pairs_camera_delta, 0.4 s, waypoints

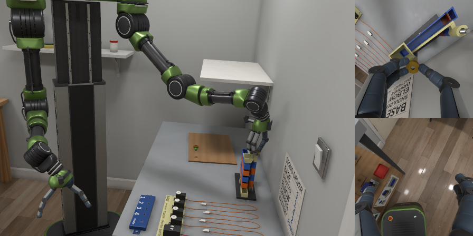R -420 346 1206, 17 98 -14, -90 9 -42, 126, tips 0 -88 137, 12 87 139, -12 87 139. L 329 134 1347, -11 95 29, 77 -10 63, 18, tips 0 17 144, 12 -17 146, -12 -18 145. Base. Camera 1556, 5 -94 -33

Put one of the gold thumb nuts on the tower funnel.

R: position x=+0 y=+0 z=+0 thumb thumb_x=+0 thumb_y=+0 thumb_z=+0 index index_x=+0 index_y=+0 index_z=+0 middle middle_x=+0 middle_y=+0 middle_z=-1 | L: position x=+0 y=+1 z=-2 rotation rx=-3.7 ry=+53.4 rz=+18.3 grip=-15 thumb thumb_x=+0 thumb_y=-10 thumb_z=-3 index index_x=+0 index_y=+7 index_z=-2 middle middle_x=+0 middle_y=+8 middle_z=-2 | base forward=+0 left=+0 turn_left=+0.0
